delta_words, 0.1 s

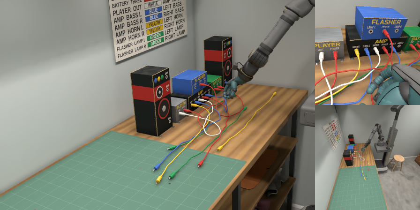R 248 563 1495, -43 84 -33, -26 23 94, 10, tips 14 23 91, 14 56 91, 5 36 63. Base. Camera 664, -3 35 93, 100 7 0

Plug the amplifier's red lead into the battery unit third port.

R left 22 down 1 near 72 tipaway 3 ccw 11 tipleft 2 close 1t500501500i500500500m500500499 B500500500
